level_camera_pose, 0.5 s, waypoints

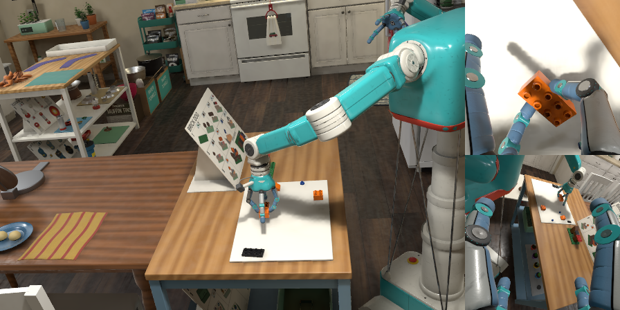R 515 494 1808, -49 48 -73, -71 27 66, 126, tips 0 -73 123, 72 0 123, 0 72 123, -72 0 123. L -17 860 1303, -3 99 -12, -100 -2 9, 26, tips 0 20 123, 84 0 118, 0 -19 123, -84 0 118. Base. Camera 912, -6 45 89, 99 14 0
R629623702451548427429527566126t500500500i500500500m500500500r500500500 L496715576497599488400498509026t500500500i500500500m500500500r500500500 B500500500

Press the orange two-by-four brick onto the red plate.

L497704600474596501404474511011t500482491i492500504m500526485r508500505
